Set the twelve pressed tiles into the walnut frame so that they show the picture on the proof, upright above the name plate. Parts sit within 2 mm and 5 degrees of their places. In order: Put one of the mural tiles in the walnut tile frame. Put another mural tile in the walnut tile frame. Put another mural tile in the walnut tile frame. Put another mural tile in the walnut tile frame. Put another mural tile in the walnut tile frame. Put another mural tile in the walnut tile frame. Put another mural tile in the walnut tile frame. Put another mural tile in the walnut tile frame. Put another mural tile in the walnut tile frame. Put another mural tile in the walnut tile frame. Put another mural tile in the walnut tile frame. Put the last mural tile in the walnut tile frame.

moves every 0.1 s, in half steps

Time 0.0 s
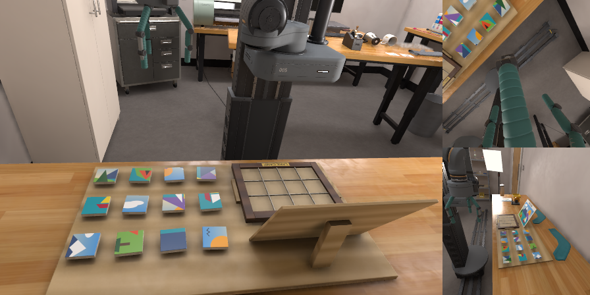C534 R464556433499600499401499486128e515454444

hold
B500496500
B500486500
B500472501
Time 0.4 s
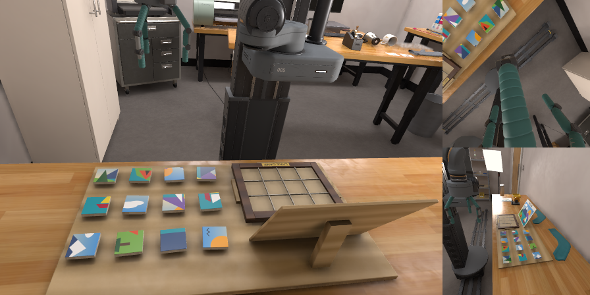C534 R461556432499600499401499486128e513454444

B500459501
B500448501
B500442501
B499439501
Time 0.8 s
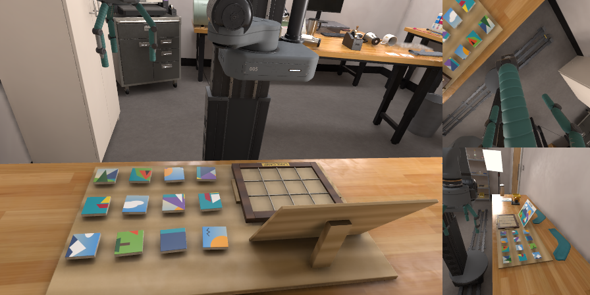C534 R438556429499600499401499486128e493454441

B499440501
B500444501
B500452501
B500463500
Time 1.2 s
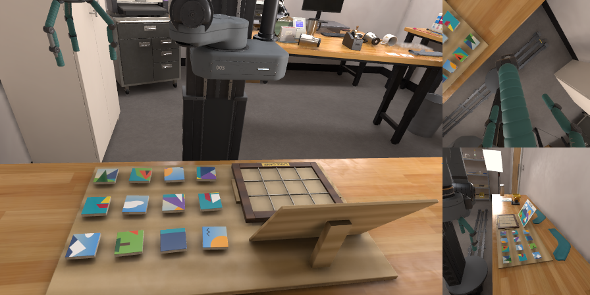C534 R414556425500600499401500485128e468454437

B500475500
B500488500
hold
hold
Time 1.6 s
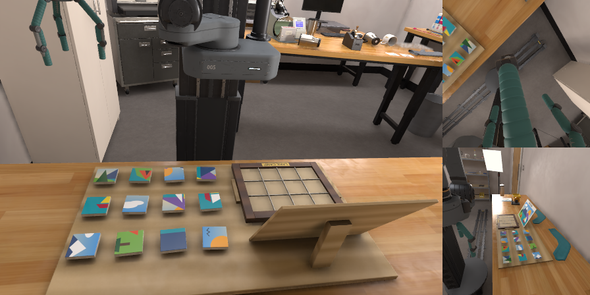C534 R410556425500600499401500485128e461454436

hold
hold
hold
hold
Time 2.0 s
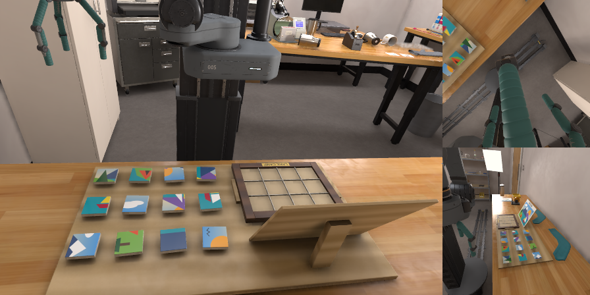C534 R410556425500600499401499486128e462454436

hold
R510502489500500500460
R518504475500500500460
R531506457500502500460
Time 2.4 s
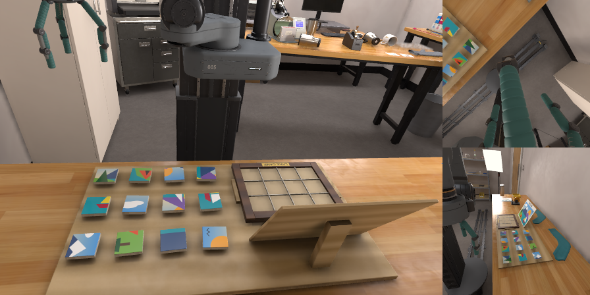C534 R413557421500600499401499486120e463454435

R542510440500502500460
R554514424500502500460
R562516414500502500464
R567518410
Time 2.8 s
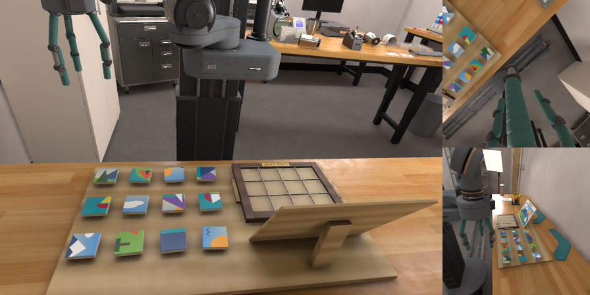C534 R425560405500600500401500488085e469454429

R564520411500502500500
R563522413500502500500
R564524411500502500500
R562526410
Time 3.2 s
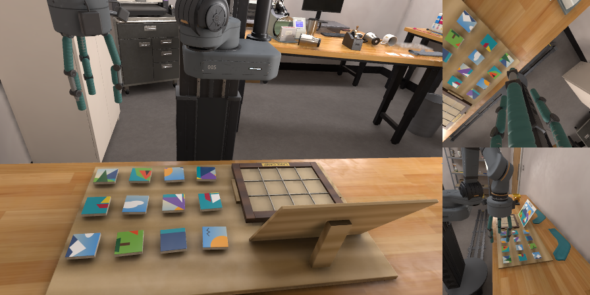C534 R440565385500600501401500489072e475456418

R561528412498502499500
R561532414
R560534415497502501500
R557536421497502501500
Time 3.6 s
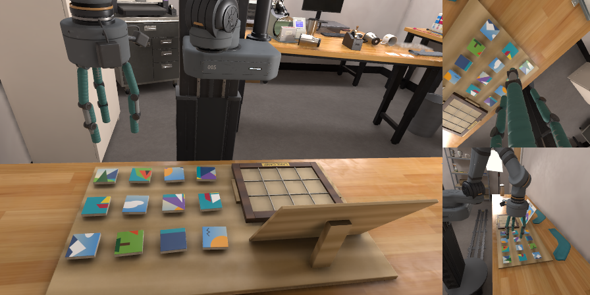C534 R453572366500600501400500491072e479460405

R550534431498502499500
R535528448498502499500
R523520465
R512512479
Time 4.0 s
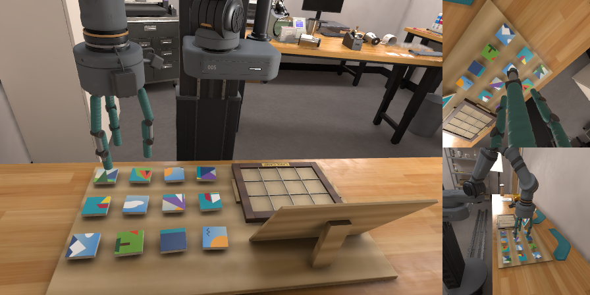C534 R461578356500600501400500492072e481465395

R505504489
hold
R500500500
hold
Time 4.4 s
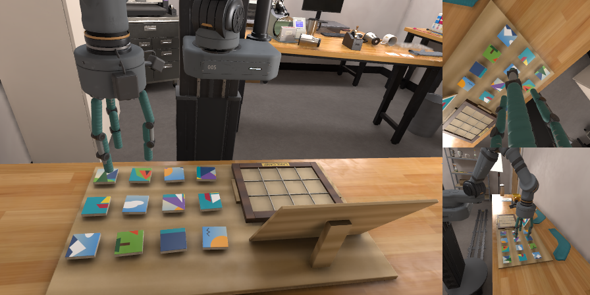C534 R461578355500600500400500492072e482465394

hold
R500502500
R500510500e502510501
R500524500e502524501
R500538500e500538500
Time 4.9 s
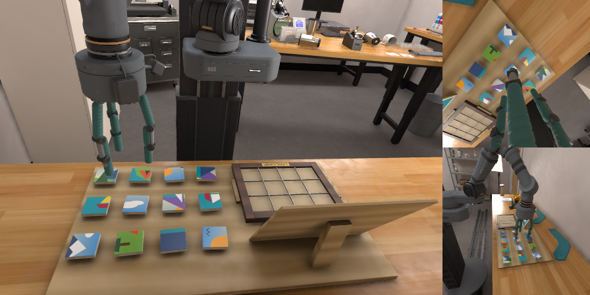C534 R461581355500600500400500492072e482468394

R500550500e499546497
R500554500e500548496
R500548500e499544497
R500540500e499540502
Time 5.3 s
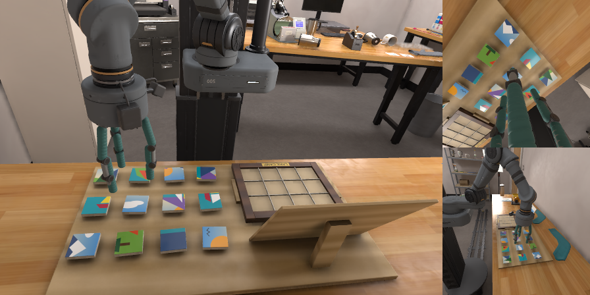C534 R461592355500600500400500492072e482478394

R500540500e501540503
R500536500e503540504
R500524500e504532506
hold
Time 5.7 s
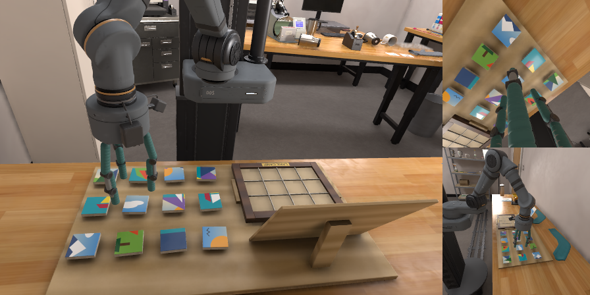C534 R461600355500600500400500492072e482486394

hold
hold
hold
hold
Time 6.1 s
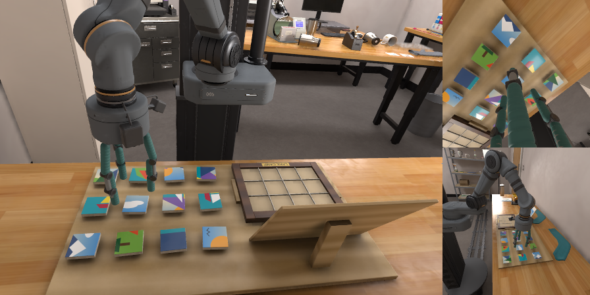C534 R461600355500600500400500492072e482486395

R500500500
hold
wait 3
R501510498
R503520499
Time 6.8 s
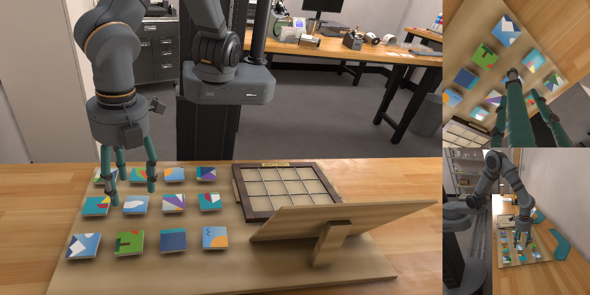C534 R461601355500600500400500492072e482487394

R503528499498502499500
R504530497
R503528499
R500524500
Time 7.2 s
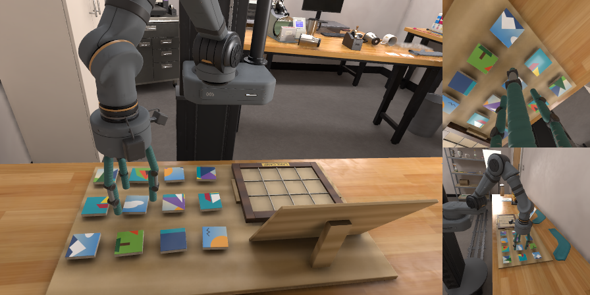C534 R462607355500600499400500493072e481489391

R500518500
R500510500
R500506500
R500504500
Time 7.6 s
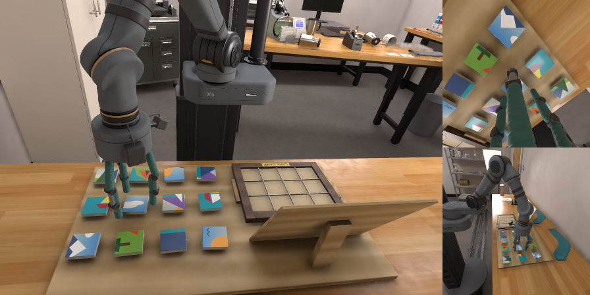C534 R462609355500600499400500493072e480491390

hold
R500502500
hold
R500500500
R500500500500500500476
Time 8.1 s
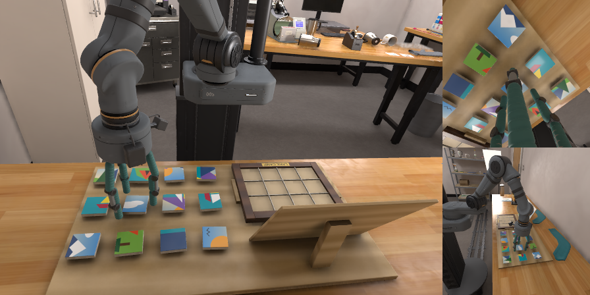C534 R462610355500600499400500493072e480491390

hold
hold
hold
hold
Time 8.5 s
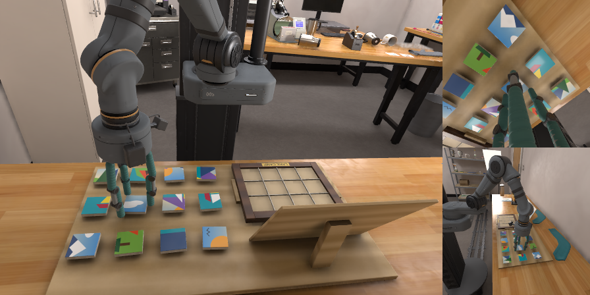C534 R462610355500600499400500493060e480491390

hold
R500498500
R500488500
R504478500
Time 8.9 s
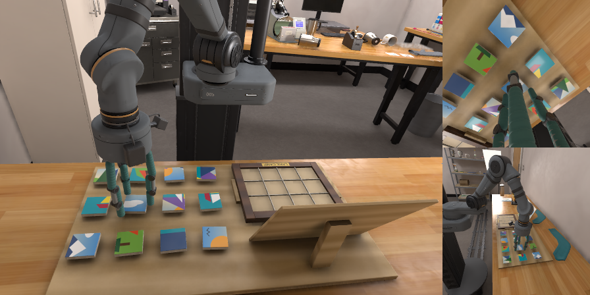C534 R462609355500600499400500493059e480490390

R519474502
R539474503
R565478507502498501500
R589482509
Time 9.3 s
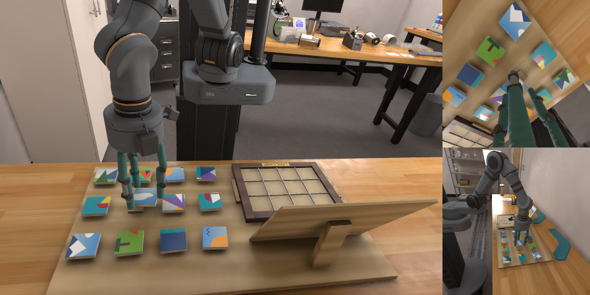C534 R468604355500600499400500493059e487486393

R608488511502498501500
R617492511
R621498511500498500500
R620500512
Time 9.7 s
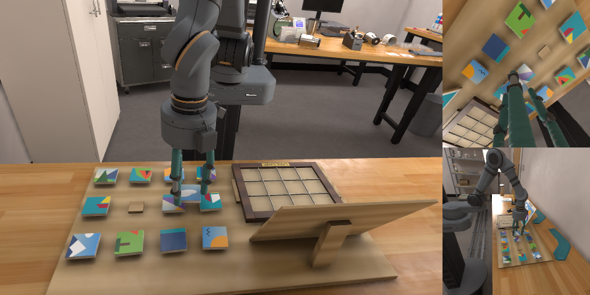C534 R491601358499600500400499491059e504483397

R618500512501498498500
R620500512501498498500
R621500511
R619500510500496500500
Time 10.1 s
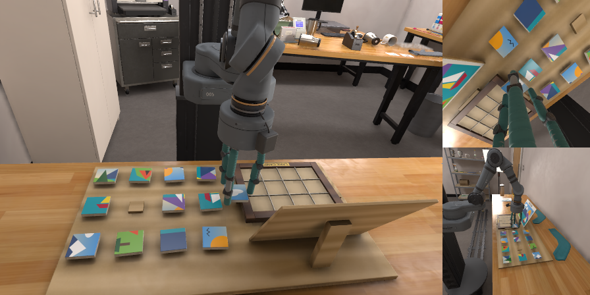C534 R518601361499600500401499490059e520483400

R620500512
R618500512
R619500510499498497500
R619500510
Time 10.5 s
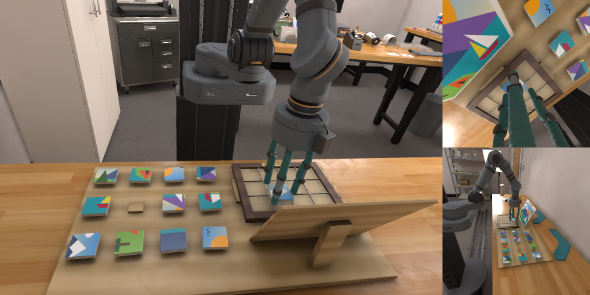C534 R544601363499600500401499488059e536484402

R610506510498498499500
R596514508
R575516504499498497500
R552514502
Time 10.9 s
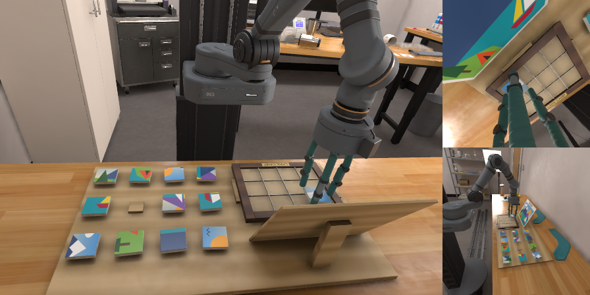C534 R569604366499600500401499487059e549488403

R528512502
R513508501
R504504500
hold
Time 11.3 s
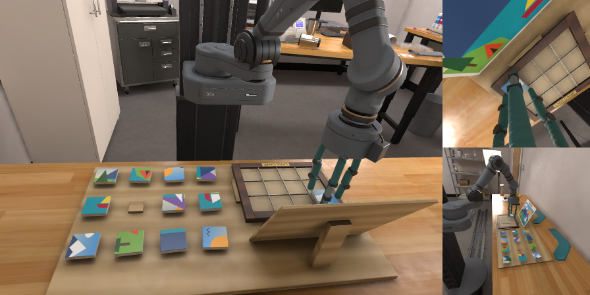C534 R573606366500600500401500487059e552490402

hold
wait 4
R501500503
R502504505498498499500
R504506506
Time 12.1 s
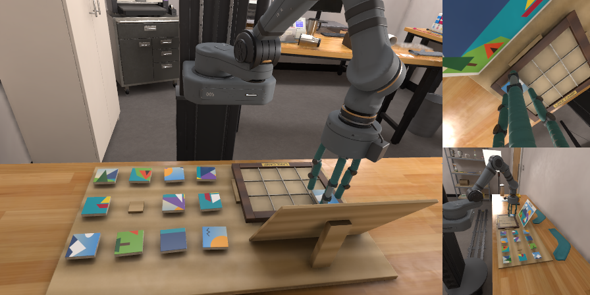C534 R573606367500600499401500486059e552490403

R505508504
R503510504
R502510501
R500508500
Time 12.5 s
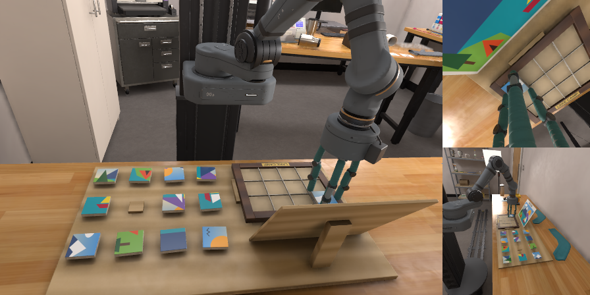C534 R574608367500600499401500486059e553490402

hold
hold
hold
R500500500500500500513
hold
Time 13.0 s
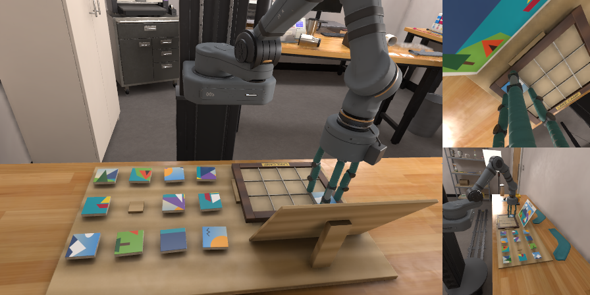C534 R574609367501600499401500486059e553491402

hold
hold
hold
hold
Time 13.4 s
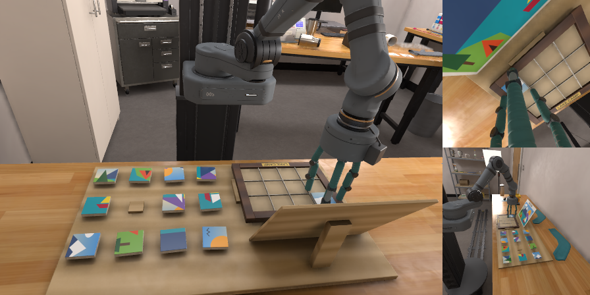C534 R574609367501600499401500486072e553491402

R500496500
R497486501
R490476498500496500500
R475472493502492501500
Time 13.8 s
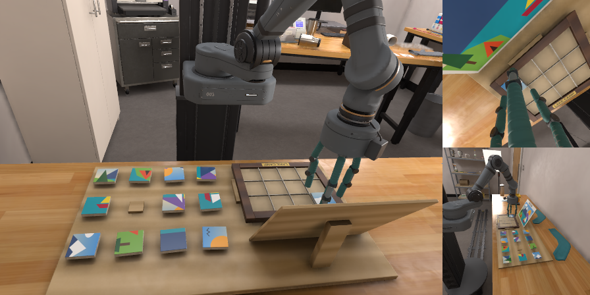C534 R572605367501600499401500484072e552489403

R454476485502484501500
R431482477502476501500
R412488472502470501500
R396494467500464500500
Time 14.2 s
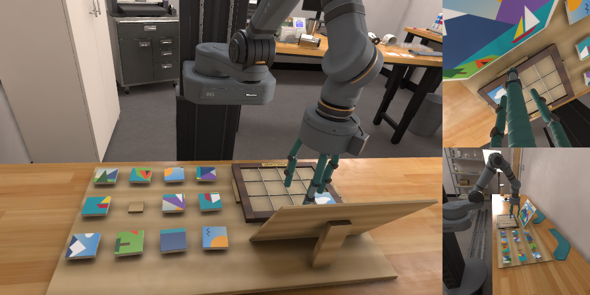C534 R556602362500600500406500465072e542486401

R390500466500462500500
R388500465502460501500
R388500465502460501500
R388500465500460500500
